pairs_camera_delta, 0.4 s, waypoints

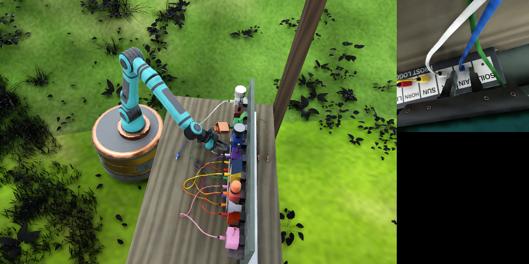R 156 85 1646, 83 40 38, 12 -80 59, 28. Base. Camera 2198, 2 -64 -77

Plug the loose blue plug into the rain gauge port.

position x=-121 y=-44 z=-50 rotation rx=+3.3 ry=+3.0 rz=+24.6 | base forward=+0 left=+0 turn_left=+0.0
